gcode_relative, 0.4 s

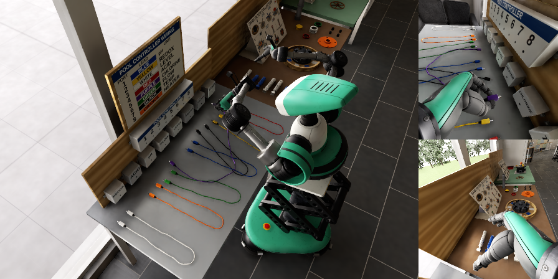R 494 -399 263, 70 1 -71, 0 -100 0, 96, tips 15 -12 123, 21 106 124, 4 106 125, -13 107 122, -28 104 102. L 570 -43 133, 64 -12 -76, 3 -98 18, 2, tips 16 -34 124, 17 -58 125, 6 -45 63, -10 -42 56, -22 -42 51. Base. Camera -14 975 1353, 32 -52 -79, -85 -53 0

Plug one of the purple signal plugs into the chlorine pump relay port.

T2 G91 G1 X40.4 Y-22.0 Z-50.3 A-0.7 B-0.5 C-0.3 S0.0
